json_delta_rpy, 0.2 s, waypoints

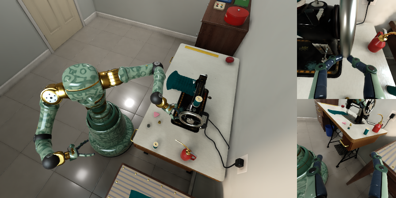R 372 -64 863, -13 92 -36, 93 24 27, 83, tips 0 -50 96, 0 49 97. L 396 435 902, 57 57 -59, 70 -71 0, 6, tips 0 6 94, 0 -11 96. Camera 680 128 1650, -51 22 -83, 37 93 2

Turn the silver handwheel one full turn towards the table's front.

{"right": {"position": {"x": 1.0, "y": 1.1, "z": -0.2}, "rotation": {"roll": 0.0, "pitch": -0.1, "yaw": 0.0}}, "left": {"position": {"x": 4.8, "y": 3.8, "z": -1.4}, "rotation": {"roll": 0.2, "pitch": -0.3, "yaw": 0.0}, "grip": 0.33, "thumb": {"thumb_x": 0.0, "thumb_y": 15.0, "thumb_z": 3.0}, "index": {"index_x": 0.0, "index_y": -9.0, "index_z": 1.0}}}
